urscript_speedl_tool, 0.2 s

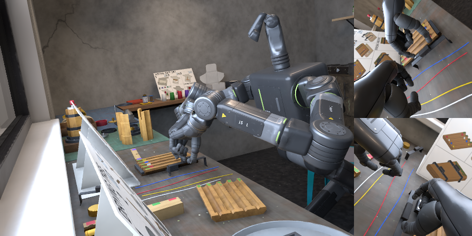R -9 326 1066, 8 98 -19, -92 0 -39, 35, tips 15 13 125, 15 81 125, 6 44 75, -10 40 66, -21 39 60. L -11 322 946, -24 97 -7, 50 6 -86, 4, tips 18 -33 107, 18 -61 108, 6 -44 75, -10 -40 66, -21 -39 60. Base. Camera 390, -2 18 98, 99 12 0

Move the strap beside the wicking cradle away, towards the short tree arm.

speedl(in_tool([-0.011, -0.001, 0.050, 0.01, 0.02, 0.00]), a=5) # right
rq_move(163) # right
set_thumb([0.000, 0.000, 0.000]) # right
set_index([0.000, 0.000, 0.000]) # right
set_middle([0.000, 0.000, 0.000]) # right
set_ring([0.000, 0.000, 0.000]) # right
set_little([0.000, 0.000, 0.000]) # right
speedl(in_tool([0.002, -0.002, -0.003, 0.00, 0.00, 0.00]), a=5) # left
rq_move(243) # left
set_thumb([0.000, 0.000, 0.000]) # left
set_index([0.000, 0.000, 0.000]) # left
set_middle([0.000, 0.000, 0.000]) # left
set_ring([0.000, 0.000, 0.000]) # left
set_little([0.000, 0.000, 0.000]) # left
set_base([0.000, 0.000, 0.00])
